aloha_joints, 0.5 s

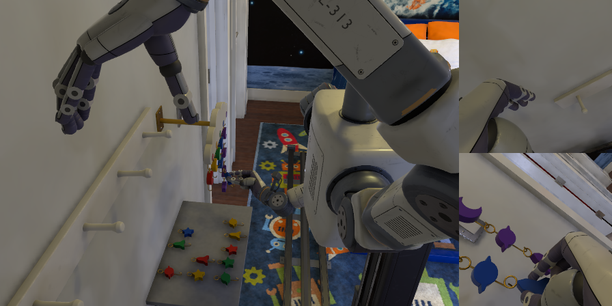R joints -42 19 3 103 86 55 38, 315 -474 238, 98 -18 3, -18 -98 -3, 5, tips 15 31 124, 16 58 126, 6 45 63, -10 42 56, -22 42 51. L joints 0 136 43 73 125 -96 15, 414 369 921, 0 0 -100, -100 0 0, 96, tips 15 12 123, 21 -106 124, 4 -106 125, -13 -107 122, -28 -104 102. Torso joints 941. Base. Camera 310 763 1120, 1 -85 -53, -100 -1 0
[-0.007, 2.374, 0.745, 1.273, 2.177, -1.668, 0.268, 1.00, 0.015, 0.012, 0.123, 0.021, -0.106, 0.124, 0.004, -0.106, 0.125, -0.013, -0.107, 0.122, -0.028, -0.104, 0.102, -0.734, 0.336, 0.052, 1.805, 1.500, 0.965, 0.665, 0.06, 0.015, 0.031, 0.124, 0.016, 0.058, 0.126, 0.006, 0.045, 0.063, -0.010, 0.042, 0.056, -0.022, 0.042, 0.051, 0.941, 0.000, 0.000, 0.000]

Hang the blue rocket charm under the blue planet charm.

[-0.011, 2.375, 0.745, 1.271, 2.178, -1.667, 0.268, 1.00, 0.015, 0.012, 0.123, 0.021, -0.106, 0.124, 0.004, -0.106, 0.125, -0.013, -0.107, 0.122, -0.028, -0.104, 0.102, -0.604, 0.338, -0.005, 1.613, 1.348, 1.075, 0.897, 0.00, 0.016, 0.043, 0.121, 0.018, 0.046, 0.122, 0.006, 0.045, 0.063, -0.010, 0.043, 0.056, -0.022, 0.042, 0.051, 0.941, 0.000, 0.000, 0.000]
